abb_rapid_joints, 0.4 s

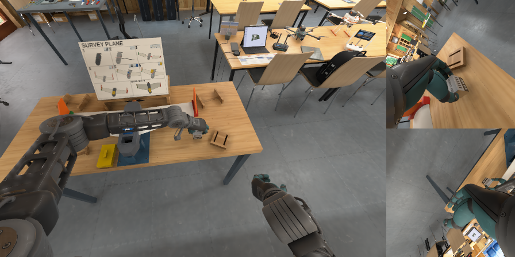R joints 36 36 -51 131 24 -97 -60, 478 -139 193, 75 -45 -48, 0 73 -69, 33, tips 15 23 124, 21 71 126, 4 71 126, -12 71 121. L joints 61 55 -79 95 63 -39 -12, 602 242 70, 22 18 -96, -61 79 0, 45, tips 15 -16 124, 24 -75 125, 6 -75 125, -10 -43 56. Torso joints 427. Base. Head 31 55. Camera 222 37 721, 49 30 -82, 52 -85 0
T_ROB_R: MoveAbsJ [36.3,36.1,-50.9,131.2,23.6,-96.6,-59.9], vmax, fine, tool0;
T_ROB_R: g_MoveTo 33.2;
T_ROB_R: Set_thumb [15.0,22.8,124.4];
T_ROB_R: Set_index [21.1,71.2,125.6];
T_ROB_R: Set_middle [3.7,70.8,125.5];
T_ROB_R: Set_ring [-12.1,71.2,121.4];
T_ROB_L: MoveAbsJ [60.7,55.2,-79.2,95.2,63.1,-38.9,-12.5], vmax, fine, tool0;
T_ROB_L: g_MoveTo 44.6;
T_ROB_L: Set_thumb [14.9,-15.8,124.4];
T_ROB_L: Set_index [23.6,-75.4,125.2];
T_ROB_L: Set_middle [6.5,-75.4,125.2];
T_ROB_L: Set_ring [-10.0,-42.8,56.4];
Set_torso [427.0];
Set_base [0.0,0.0,0.0];
Set_head [31.4,55.0];

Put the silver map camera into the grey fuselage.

T_ROB_R: g_MoveTo 33.6;
T_ROB_R: Set_thumb [14.9,22.9,124.3];
T_ROB_R: Set_index [21.1,71.1,125.6];
T_ROB_R: Set_middle [3.7,70.7,125.6];
T_ROB_R: Set_ring [-12.1,71.1,121.4];
T_ROB_L: MoveAbsJ [64.4,66.6,-75.1,107.1,70.3,-45.3,-14.6], vmax, fine, tool0;
T_ROB_L: g_MoveTo 29.6;
T_ROB_L: Set_thumb [16.1,-37.8,120.3];
T_ROB_L: Set_index [22.6,-64.1,123.2];
T_ROB_L: Set_middle [5.6,-64.1,122.3];
T_ROB_L: Set_ring [-9.9,-42.3,56.6];
Set_base [0.1,0.0,0.0];
